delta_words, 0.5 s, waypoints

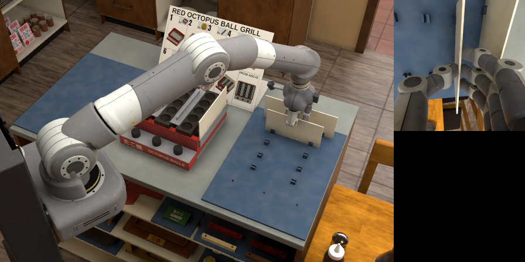R 324 1191 1210, 8 99 15, 44 -17 88, 0, tips 0 -12 175, 30 8 177, 0 8 178, -30 8 177. Base. Camera 2146, -1 72 70, 100 1 0

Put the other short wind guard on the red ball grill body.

R left 1 up 53 tipaway 0t500527485i500487494m500485493r500486493 B500500500
